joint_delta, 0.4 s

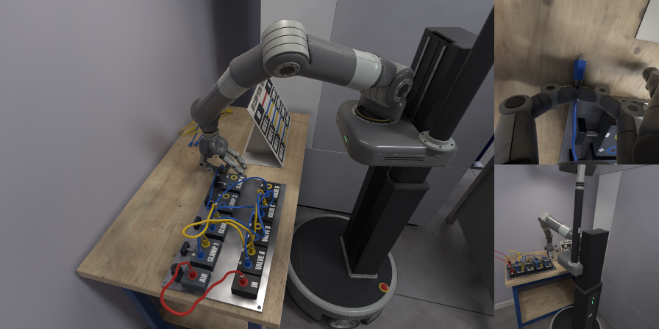R joints -30 64 -44 96 -109 -58 -20, 610 -9 16, -7 1 -100, -100 6 7, 0, tips 0 -11 157, 30 103 171, 0 9 161, -30 108 169. Torso joints 867. Base. Camera 430 793 747, 6 -76 -65, -100 -6 -2

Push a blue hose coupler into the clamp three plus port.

R488470483513486484514500t500516489i500492505m500473479r500489507 B500500500
